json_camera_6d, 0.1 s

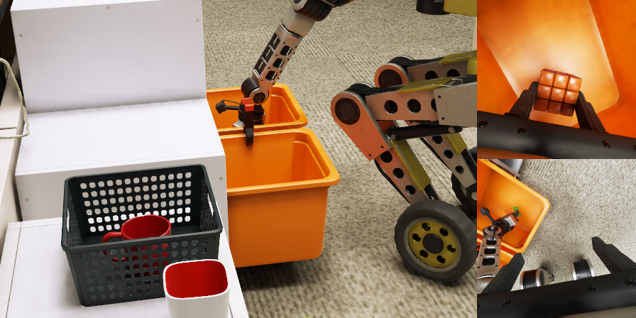R 186 -477 2168, 3 89 45, 59 -38 72, 110. L 13 -13 2214, -15 79 59, 47 -47 75, 56. Camera 1170, -3 -89 -45
{"right": {"position": [0.186, -0.477, 2.168], "rotation": [-0.810, -0.241, 0.535, 0.586, -0.378, 0.717], "gripper": 0.110}, "left": {"position": [0.013, -0.013, 2.214], "rotation": [-0.871, -0.385, 0.304, 0.468, -0.470, 0.748], "gripper": 0.056}}

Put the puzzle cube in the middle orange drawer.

{"right": {"position": [0.186, -0.477, 2.168], "rotation": [-0.810, -0.241, 0.535, 0.586, -0.378, 0.717], "gripper": 0.110}, "left": {"position": [0.018, 0.012, 2.229], "rotation": [-0.862, -0.408, 0.302, 0.478, -0.455, 0.751], "gripper": 0.046}}
